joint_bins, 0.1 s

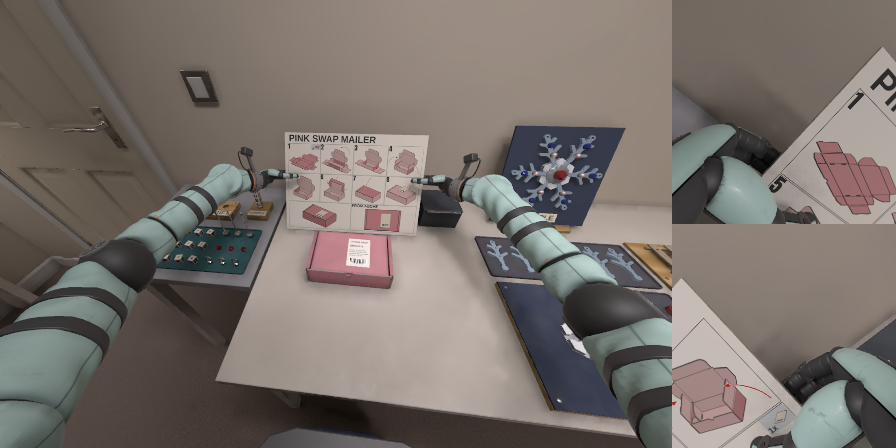R joints 66 37 -33 51 101 -40 77, 766 -165 158, 30 94 -17, 82 -34 -45, 33, tips 12 17 105, 17 62 105, 3 62 105. L joints 70 45 -48 48 125 -36 63, 766 207 157, 30 -94 -16, -82 -34 46, 33, tips 13 -17 104, 18 -62 105, 4 -62 105. Torso joints 197. Base. Camera 179 9 540, 71 8 -70, 10 -99 -2

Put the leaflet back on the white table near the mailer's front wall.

128 128 128 128 128 128 128 88 128 131 128 128 126 128 128 126 128 128 128 128 128 128 128 128 92 128 126 128 128 130 128 128 130 128 128 128 128 128
